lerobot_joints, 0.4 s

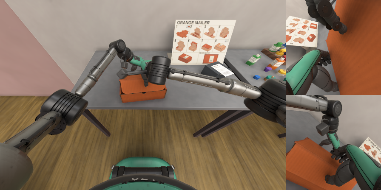R joints 78 34 -76 122 25 -87 74, 508 -10 926, 25 3 -97, 96 12 25, 55, tips 15 12 124, 21 80 126, 4 83 125, -13 79 121, -28 81 109. L joints 65 9 -36 60 60 -75 -55, 642 21 839, 14 3 -99, -20 98 0, 67, tips 14 -6 124, 20 -88 125, 4 -88 125, -13 -88 122, -28 -91 109. Torso joints 211. Base. Head 0 43. Camera 152 0 1252, 61 0 -79, 0 -100 0
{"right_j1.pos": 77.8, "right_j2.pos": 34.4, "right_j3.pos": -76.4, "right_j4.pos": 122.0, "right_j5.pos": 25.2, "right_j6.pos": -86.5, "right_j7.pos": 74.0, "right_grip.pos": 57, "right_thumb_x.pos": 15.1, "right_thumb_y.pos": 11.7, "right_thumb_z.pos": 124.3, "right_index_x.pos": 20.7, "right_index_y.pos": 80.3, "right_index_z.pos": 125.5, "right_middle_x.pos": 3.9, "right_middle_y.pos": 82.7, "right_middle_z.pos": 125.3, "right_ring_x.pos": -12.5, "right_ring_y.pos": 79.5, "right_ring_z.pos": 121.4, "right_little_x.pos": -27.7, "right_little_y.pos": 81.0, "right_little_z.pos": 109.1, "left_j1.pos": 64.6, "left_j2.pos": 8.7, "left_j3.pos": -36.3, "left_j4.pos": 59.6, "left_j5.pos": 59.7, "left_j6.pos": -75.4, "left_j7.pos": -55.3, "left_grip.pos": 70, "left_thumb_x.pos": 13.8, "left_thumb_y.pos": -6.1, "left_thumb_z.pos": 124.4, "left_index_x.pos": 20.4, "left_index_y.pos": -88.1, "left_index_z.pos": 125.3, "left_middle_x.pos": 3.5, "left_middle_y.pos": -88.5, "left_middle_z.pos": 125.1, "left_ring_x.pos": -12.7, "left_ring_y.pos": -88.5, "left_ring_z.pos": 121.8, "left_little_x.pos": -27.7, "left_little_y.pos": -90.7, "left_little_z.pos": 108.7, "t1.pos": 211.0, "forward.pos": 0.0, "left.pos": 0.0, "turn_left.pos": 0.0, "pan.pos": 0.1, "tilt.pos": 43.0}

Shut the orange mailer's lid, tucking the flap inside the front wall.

{"right_j1.pos": 76.1, "right_j2.pos": 36.4, "right_j3.pos": -81.7, "right_j4.pos": 125.0, "right_j5.pos": 11.3, "right_j6.pos": -83.6, "right_j7.pos": 79.4, "right_grip.pos": 42, "right_thumb_x.pos": 15.0, "right_thumb_y.pos": 16.6, "right_thumb_z.pos": 124.2, "right_index_x.pos": 20.7, "right_index_y.pos": 80.1, "right_index_z.pos": 125.5, "right_middle_x.pos": 3.8, "right_middle_y.pos": 82.5, "right_middle_z.pos": 125.2, "right_ring_x.pos": -12.6, "right_ring_y.pos": 80.1, "right_ring_z.pos": 121.4, "right_little_x.pos": -27.8, "right_little_y.pos": 80.9, "right_little_z.pos": 109.1, "left_j1.pos": 64.6, "left_j2.pos": 8.8, "left_j3.pos": -36.3, "left_j4.pos": 59.9, "left_j5.pos": 59.8, "left_j6.pos": -75.5, "left_j7.pos": -55.4, "left_grip.pos": 71, "left_thumb_x.pos": 16.2, "left_thumb_y.pos": -5.4, "left_thumb_z.pos": 124.4, "left_index_x.pos": 21.4, "left_index_y.pos": -88.4, "left_index_z.pos": 125.5, "left_middle_x.pos": 3.6, "left_middle_y.pos": -88.7, "left_middle_z.pos": 125.1, "left_ring_x.pos": -12.6, "left_ring_y.pos": -88.7, "left_ring_z.pos": 121.7, "left_little_x.pos": -27.7, "left_little_y.pos": -90.7, "left_little_z.pos": 109.0, "t1.pos": 210.1, "forward.pos": -0.2, "left.pos": 0.1, "turn_left.pos": 0.0, "pan.pos": 0.1, "tilt.pos": 43.0}
